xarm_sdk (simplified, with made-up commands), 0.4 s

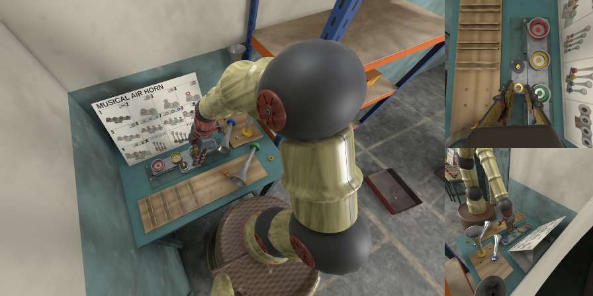R 424 128 59, -3 28 -96, 100 10 0, 26. Camera 37 166 774, 47 -20 -86, -39 -92 0
arm.set_servo_cartesian([424.3, 127.9, 58.7, 179.9, -16.3, 95.7])
arm.set_gripper_position(166)

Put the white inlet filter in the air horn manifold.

arm.set_servo_cartesian([423.4, 127.4, 58.9, 179.9, -16.2, 95.8])
arm.set_gripper_position(57)
